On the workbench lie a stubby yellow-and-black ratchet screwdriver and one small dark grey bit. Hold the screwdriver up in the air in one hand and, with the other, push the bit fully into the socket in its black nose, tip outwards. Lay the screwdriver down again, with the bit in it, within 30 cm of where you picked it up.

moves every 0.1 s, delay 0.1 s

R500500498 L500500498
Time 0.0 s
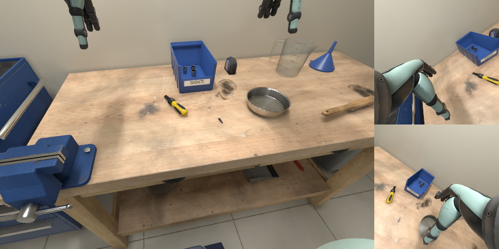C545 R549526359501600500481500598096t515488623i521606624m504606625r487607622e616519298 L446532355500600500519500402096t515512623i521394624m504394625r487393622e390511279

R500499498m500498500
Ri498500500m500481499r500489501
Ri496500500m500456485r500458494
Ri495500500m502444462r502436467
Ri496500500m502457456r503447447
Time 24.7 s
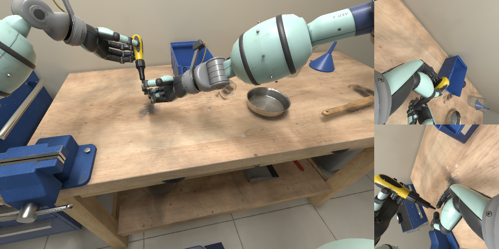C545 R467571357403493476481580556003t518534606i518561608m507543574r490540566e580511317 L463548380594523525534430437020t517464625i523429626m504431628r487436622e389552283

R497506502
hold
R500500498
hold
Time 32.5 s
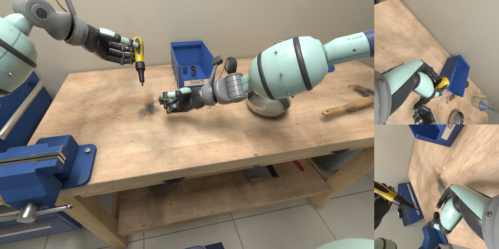C545 R481577355405486471472580554003t517534606i518561608m507543574r490540566e590518316 L463550379593529524538431438020t517464625i523429626m504431628r487436622e390551284

R549497505499494507500e515510495 L509519493494502524500
R549497505499493507500e513512496 L510521492493502526500
R550497505499493507500e512516497 L511521492493502526500
R549497505499494507500e512519497 L511522492493503526500
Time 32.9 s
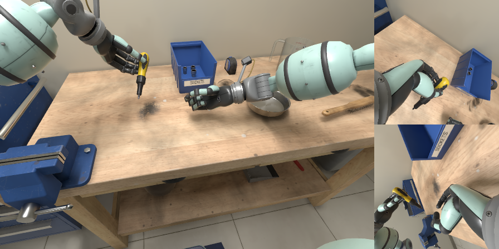C545 R502576357410477463460577549003t517534606i518561608m507543574r490540566e601520311 L466560377577561517558443442020t517464625i523429626m504431628r487436622e395544289

R548497504498494507500e508519499 L511522492493503526500
R548496505499494507500e504519501 L512522492493502526500
R547497505499494507500e503522501 L512523492493502526500
R541497503499494506500e500522503 L512523493493502526500
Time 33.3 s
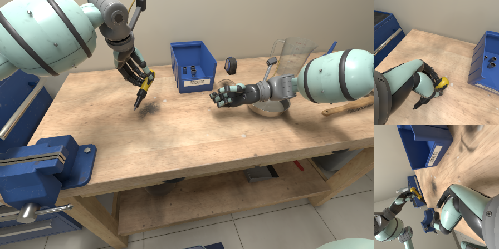C545 R523574360416467456448573544003t517534606i518561608m507543574r490540566e609525306 L470572374548587507575463445020t517464625i523429626m504431628r487436622e407537295

R532497502499496504500 L512524493493502526500
R518498500500498503500 L512525492493502525500
R505499499500499501500 L511525491493502524500
L509526493495502519500
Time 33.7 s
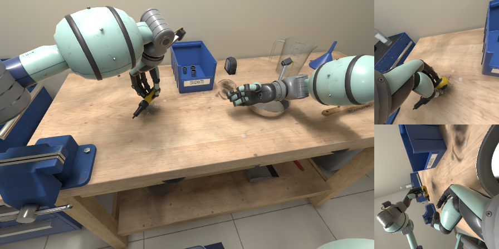C545 R535574361421462452442571540003t517534606i518561608m507543574r490540566e612530305 L473583371512599496583488445019t517464625i523429626m504431628r487436622e424534301

L506528495497501513500
L503526496498501507500
L501520497
L500513498
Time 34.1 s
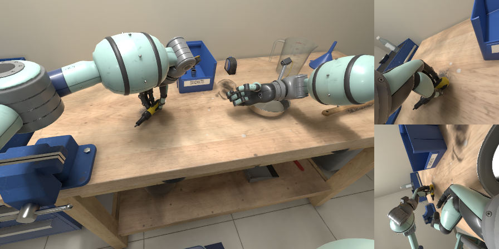C545 R535574361421462452442571540003t517534606i518561608m507543574r490540566e612530305 L475595370495599491583499444019t517464625i523428626m504431628r487436622e435539303

L500507498501500500500
L501502498
hold
hold
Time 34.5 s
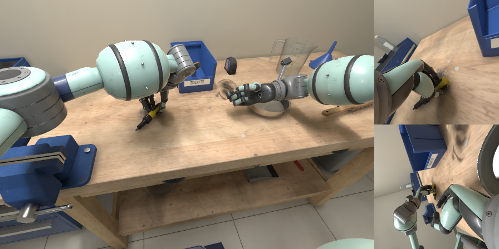C545 R535574361421462452442571540003t517534606i518561608m507543574r490540566e612530305 L475598370495600492583500443019t517464625i523429626m504431628r487436622e435541304

hold
hold
hold
R501498499
hold
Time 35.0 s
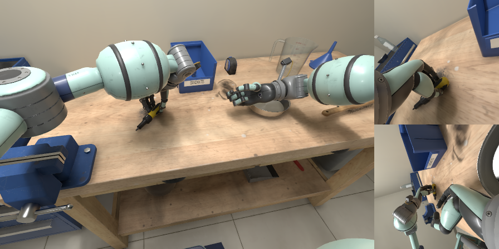C545 R535574361421462452442571540003t517534606i518561608m507543574r490540566e612530305 L475598370495600492583500443019t517464625i523429626m504431628r487436622e436541304

hold
hold
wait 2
Lt499485494i500502499m500500499r500496500
Lt496514499i500487501m500490501r501491500
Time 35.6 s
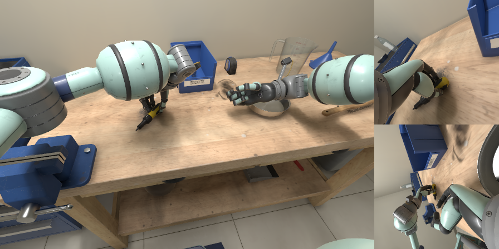C545 R535574361421462452442571540003t517534606i518561608m507543574r490540566e612530305 L475598370495600492583500443019t517464625i523428626m504431628r487436622e435541304

Lt497513499i500485501
Lt498515499i499485500m501490500r502491499
Lt497513499i499490498m500492498r500491499
Lt498504500i499498499m500493498r499494500
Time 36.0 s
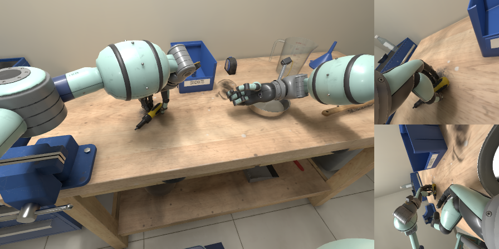C545 R535574361421462452442571540003t517534606i518561608m507543574r490540566e612530305 L475598370495600492583500444043t514475624i523414627m505421629r489427622e435541304

Lt498500501i499502500m499496498
Li499503500m499498498r499500500
Lt499497500
Lm500500499
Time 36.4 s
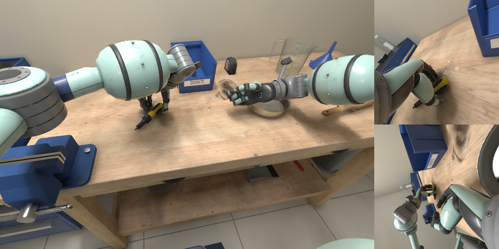C545 R535574361421462452442571540003t517534606i518561608m507543574r490540566e612530305 L475598370495600492583500444050t512479624i521413626m504415626r488421622e436541304

hold
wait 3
L500489498
Re490507509 L499477497e507488501
L498463495
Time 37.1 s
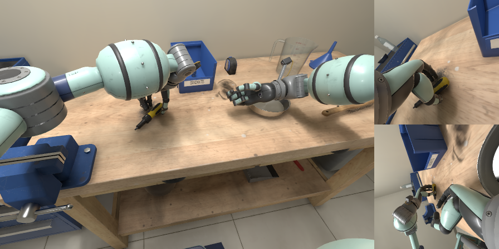C545 R535574361421462452442571540003t517534606i518561608m507543574r490540566e612530305 L475597370495600492582500443048t511477624i521413625m504415625r487422622e435540304

L496454492
L493450487e495469497
L490454483e492457493
R500498498 L489465481e491463492
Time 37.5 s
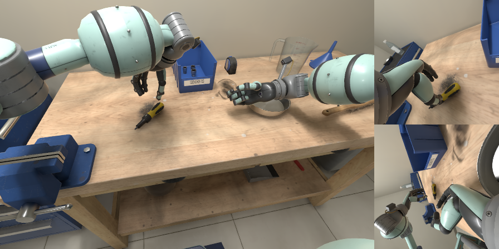C545 R535573361421462452442571540003t517534606i518561608m507543574r490540566e612530305 L473578367495600492583500443048t511477624i521413625m504415625r487422622e432528302

L490477482e492477493
L494489489e498491497
hold
hold
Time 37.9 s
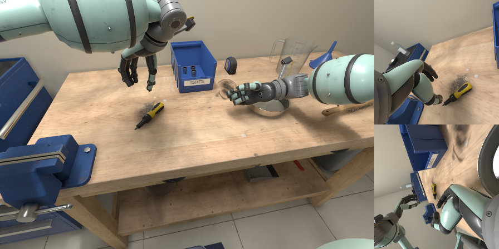C545 R535573361421462452442571540003t517534606i518561608m507543574r490540566e612530305 L469568361495600492583500444048t511477624i521413625m504415625r487422622e426515299

hold
hold
hold
hold
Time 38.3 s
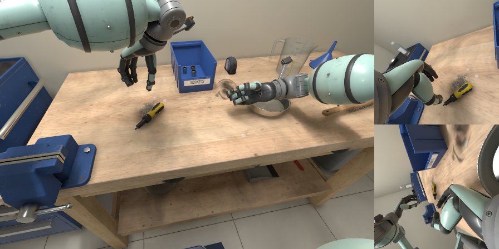C545 R535573361421462452442571540003t517534606i518561608m507543574r490540566e612530305 L469568361495600492583500444048t511477624i521413625m504415625r487422622e427514299

hold
hold
hold
hold
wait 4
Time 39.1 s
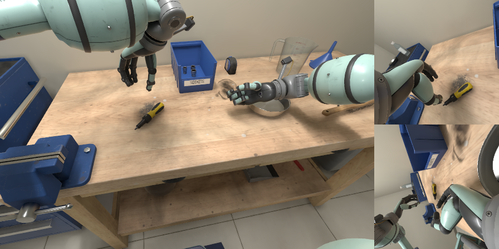C545 R535573361421462452442571540003t517534606i518561608m507543574r490540566e612530305 L469568361495600492583500444048t511477624i521413625m504415625r487422622e427514299

hold
hold
hold
hold
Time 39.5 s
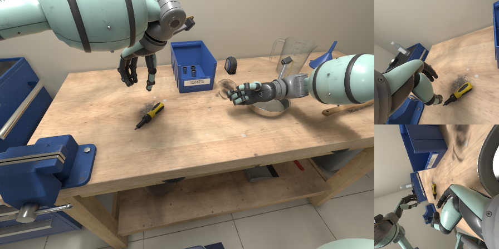C545 R535573361421462452442571540003t517534606i518561608m507543574r490540566e612530305 L469568361495600492583500444048t511477624i521413625m504415625r487422622e427514299

hold
hold
hold
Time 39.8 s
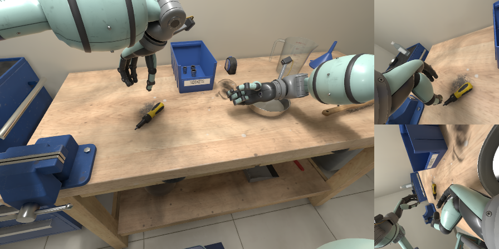C545 R535573361421462452442571540003t517534606i518561608m507543574r490540566e612530305 L469568361495600492583500444048t511477624i521413625m504415625r487422622e427514299

hold
hold
hold
hold
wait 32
done
